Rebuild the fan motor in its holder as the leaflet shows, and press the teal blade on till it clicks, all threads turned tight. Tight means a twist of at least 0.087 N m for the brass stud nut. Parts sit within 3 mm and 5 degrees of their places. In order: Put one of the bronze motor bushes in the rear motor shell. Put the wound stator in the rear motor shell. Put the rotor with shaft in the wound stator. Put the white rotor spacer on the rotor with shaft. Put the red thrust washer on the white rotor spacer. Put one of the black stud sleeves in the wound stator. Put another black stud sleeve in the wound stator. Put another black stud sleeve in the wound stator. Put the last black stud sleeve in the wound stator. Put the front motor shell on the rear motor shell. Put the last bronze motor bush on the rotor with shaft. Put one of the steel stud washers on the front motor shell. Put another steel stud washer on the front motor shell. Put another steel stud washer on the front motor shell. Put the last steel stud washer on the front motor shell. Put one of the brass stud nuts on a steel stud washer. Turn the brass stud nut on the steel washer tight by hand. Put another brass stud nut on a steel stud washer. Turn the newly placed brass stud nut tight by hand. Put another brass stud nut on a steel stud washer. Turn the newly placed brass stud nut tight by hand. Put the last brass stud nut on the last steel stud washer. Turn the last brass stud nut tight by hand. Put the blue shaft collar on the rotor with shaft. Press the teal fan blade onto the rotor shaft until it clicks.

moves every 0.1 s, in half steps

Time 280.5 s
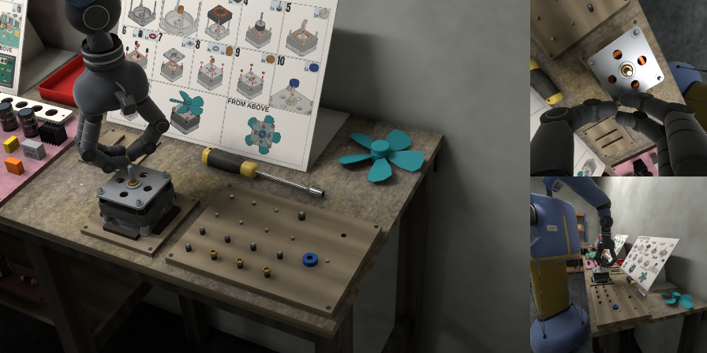C539 R434678492500600500407500464000t500488658i515510660m485505657e436547393

R503498504500600500500i500494498e510528490
R504500502498600499500t500507496i500493497m500498500
R504500502498600499500
R504500502501600498500e508528489
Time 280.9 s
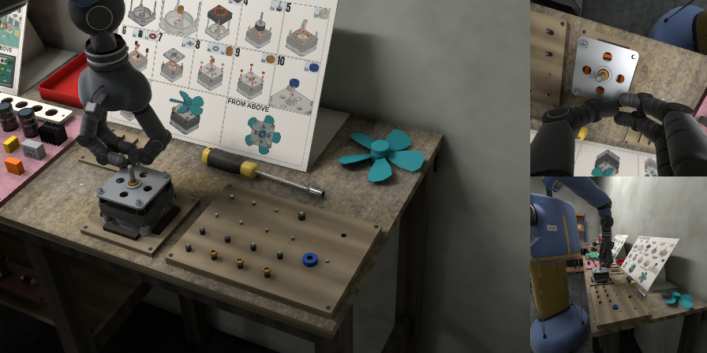C539 R435678491500600500407500538000t500489658i515508659m485504658e438553391

R504498502501592498500
R501498503498582499500t500506497i500496499
R503498504498554499500t500505498i500498500m500500499
R502498505500514500500t500500499i500503501m500505501
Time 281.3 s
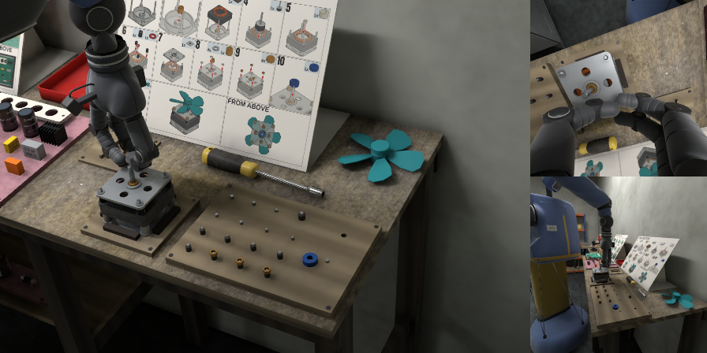C539 R436678490500600500435500576000t500490658i515506658m485504658e440556389

R500498509500468500500t500495500i500508501m500510502e499494502
R497498510500428500500t500493500i500509501m500510502e495482509
R494498511500406500500t500494501i500510502e493476508
R494496511500400500500i500510503e493478508
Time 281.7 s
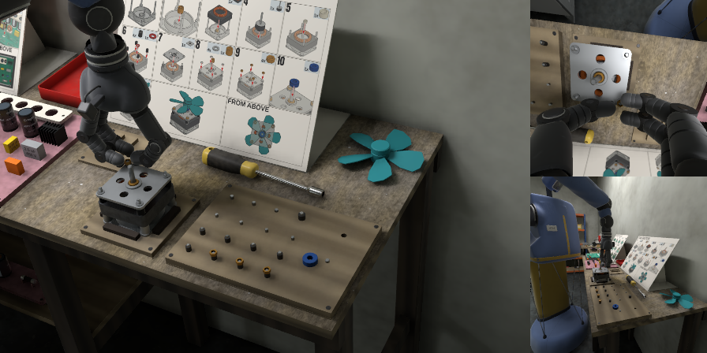C539 R435678491500600500409500542006t500484658i515512658m485514660e439553391

R493496505500400500500i500507503e493478510
R491498500500400500500i500501501e491478504
R491498500502400501500i500498500e491478504
R492498498500400500500e491480504
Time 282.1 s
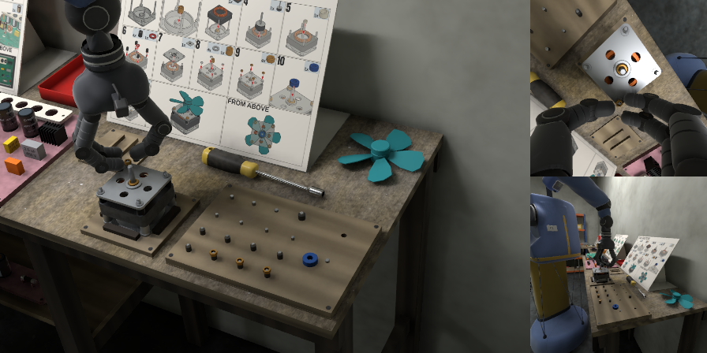C539 R434678492500600500408500460010t500483658i515516661m485515660e437548393

R494496499500400500500e491480504
R494498499500404500500t500504500i500495499m500496500
R494496499502412501500t500505500i500495500m500495500e490478501
R495498497499428502500i500495500
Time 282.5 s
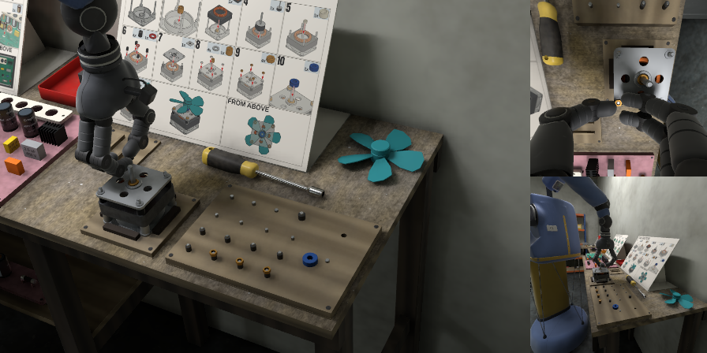C539 R433678491500600500454500411003t500486659i515512660m485511660e434543394

Rt500499500i500495500m500495500
R497498501500504500500t500501499i500500499m500501500
R498498504500548500500t500503498i500499499m500499499
R500498504500582500500t500506497i500498498m500498498
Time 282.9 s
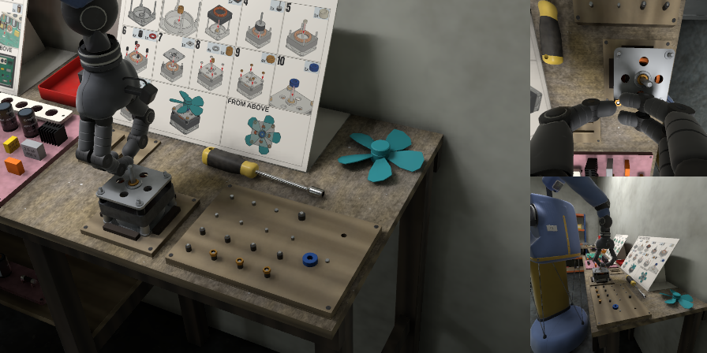C539 R433678491500600500443500418002t500486659i515510660m485510659e434543394

R503500506500598500500t500508495i500495497m500495497e512528491
R504500505498600499500m500496498
R503498504498600499500t500507496m500497499
R503498504499600497500i500494498e512528491
